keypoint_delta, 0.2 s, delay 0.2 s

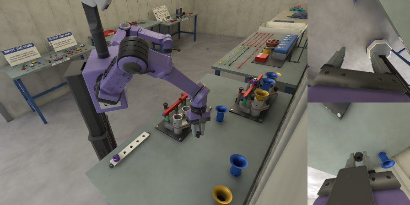R 150 622 582, 1 99 -14, 99 2 17, 26. L 60 612 1323, 0 100 0, -13 0 -99, 78. Base. Camera 781, -6 59 81, 100 10 0

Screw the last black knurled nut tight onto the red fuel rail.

R508483641525497492457501510 B500500500
